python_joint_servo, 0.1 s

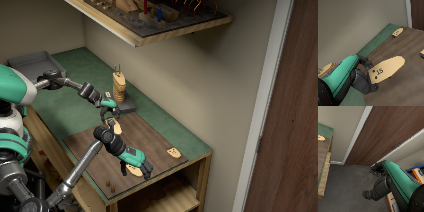R joints 81 69 -40 106 -114 96 -142, 524 -362 277, 1 0 -100, 98 -21 1, 61, tips 15 9 124, 21 85 126, 4 85 125, -12 86 122, -28 88 109. L joints 84 51 -67 121 50 -96 75, 510 161 154, 3 0 -100, -97 -24 -3, 48, tips 15 -12 124, 24 -76 126, 7 -74 125, -10 -42 56, -22 -42 51. Torso joints 226. Base. Camera 316 -1337 1248, 24 80 -56, 96 -26 3
right.servo_j([1.412, 1.199, -0.699, 1.842, -1.984, 1.669, -2.479])
right.gripper.move(0.061)
right.move_thumb(0.015, 0.009, 0.124)
right.move_index(0.021, 0.085, 0.126)
right.move_middle(0.004, 0.085, 0.125)
right.move_ring(-0.012, 0.086, 0.122)
right.move_little(-0.028, 0.088, 0.109)
left.servo_j([1.465, 0.896, -1.164, 2.117, 0.871, -1.683, 1.305])
left.gripper.move(0.048)
left.move_thumb(0.015, -0.012, 0.124)
left.move_index(0.024, -0.076, 0.126)
left.move_middle(0.007, -0.074, 0.125)
left.move_ring(-0.010, -0.042, 0.056)
left.move_little(-0.022, -0.042, 0.051)
torso.move(0.226)
base.move(0.000, 0.000, 0.000)

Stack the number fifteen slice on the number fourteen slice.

right.servo_j([1.412, 1.199, -0.700, 1.842, -1.985, 1.668, -2.479])
right.gripper.move(0.062)
right.move_thumb(0.015, 0.008, 0.124)
left.servo_j([1.462, 1.045, -1.092, 2.114, 0.955, -1.611, 1.160])
left.gripper.move(0.033)
left.move_thumb(0.016, -0.034, 0.121)
left.move_index(0.023, -0.065, 0.124)
left.move_middle(0.006, -0.065, 0.123)
left.move_ring(-0.011, -0.043, 0.056)
left.move_little(-0.021, -0.041, 0.051)
